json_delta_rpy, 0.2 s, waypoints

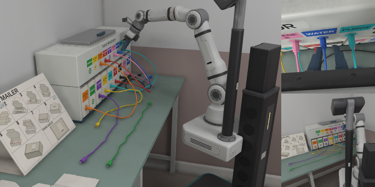R 708 88 266, 47 24 -85, 45 -89 0, 24. Base. Camera -762 1444 713, 65 -67 -35, -71 -70 0

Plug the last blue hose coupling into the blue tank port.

{"arm": {"position": {"x": -6.8, "y": -48.8, "z": 11.0}, "rotation": {"roll": -0.7, "pitch": 0.3, "yaw": -10.9}}}
